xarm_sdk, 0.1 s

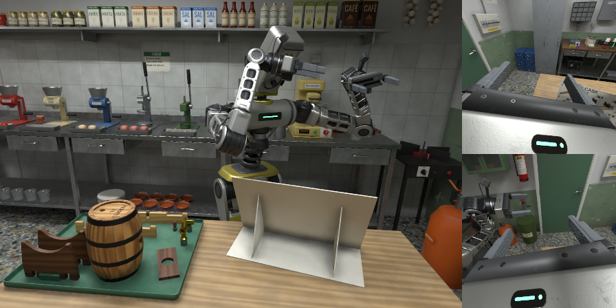R 370 -3 1384, 52 84 -17, 86 -50 14, 110. L 442 227 1340, 94 -33 -12, -35 -91 -23, 110. Base. Camera 1133 -719 1403, -85 44 -29, 46 89 2
right.set_servo_cartesian([369.5, -2.7, 1384.3, 141.8, -77.3, 97.2])
right.set_gripper_position(850)
left.set_servo_cartesian([442.2, 227.4, 1340.0, -116.6, -74.8, -83.9])
left.set_gripper_position(850)
base.move(0.0, 0.0, 0.0)

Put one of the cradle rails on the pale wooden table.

right.set_servo_cartesian([367.5, -2.2, 1384.9, 141.3, -77.3, 97.7])
left.set_servo_cartesian([440.2, 227.9, 1340.8, -116.0, -74.8, -84.4])
base.move(32.6, -0.7, -2.5)
